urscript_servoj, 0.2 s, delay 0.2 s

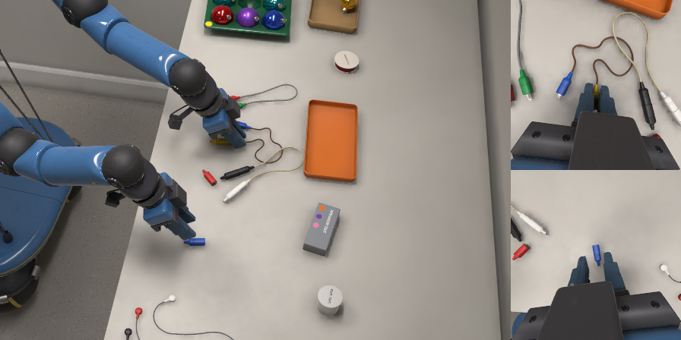R joints 19 45 82 17 -101 -28, 717 -367 66, 48 13 -87, 28 -96 1, 26. L joints -30 62 38 -21 -79 44, 757 -84 18, 48 13 -87, 24 -97 -1, 12. Torso joints 467. Camera 950 -1210 1398, -8 60 -79, 97 22 7
servoj([0.3293, 0.7852, 1.4231, 0.2913, -1.7576, -0.4945]) # right
rq_move(184) # right
servoj([-0.5235, 1.0809, 0.6653, -0.3686, -1.3713, 0.7732]) # left
rq_move(223) # left
set_torso([0.467])

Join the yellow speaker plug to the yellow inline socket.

rq_move(163) # right
servoj([-0.5252, 1.0587, 0.7608, -0.3616, -1.4380, 0.7401]) # left
rq_move(185) # left
